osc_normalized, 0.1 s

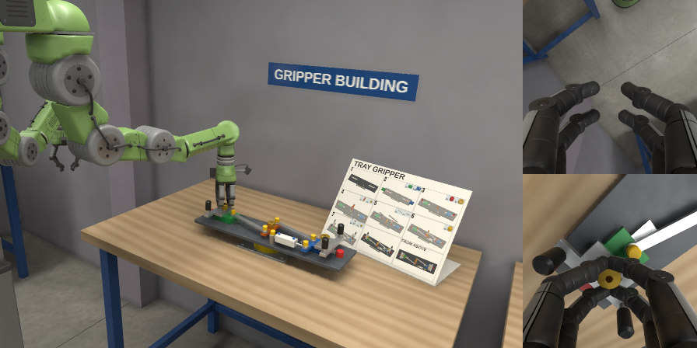R 616 -225 956, -1 0 -100, -65 -76 0, 0, tips 18 -7 145, 18 4 145, -18 5 145, -18 -5 146. L 426 402 1011, 0 0 -100, -83 55 0, 23, tips 19 19 146, 18 -19 146, -18 -19 146, -18 18 146. Base. Camera -465 -1075 1534, 80 52 -32, 56 -83 4

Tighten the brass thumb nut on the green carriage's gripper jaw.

[0.000, 0.000, 0.000, 0.003, -0.001, -0.321, 1.00, 0.000, 0.000, 0.000, 0.000, 0.000, 0.000, 0.000, 0.000, 0.000, 0.000, 0.000, 0.000, 0.000, 0.000, 0.000, 0.000, 0.000, 0.000, 0.64, 0.000, 0.000, 0.000, 0.000, 0.000, 0.000, 0.000, 0.000, 0.000, 0.000, 0.000, 0.000, 0.000, 0.000, 0.000]
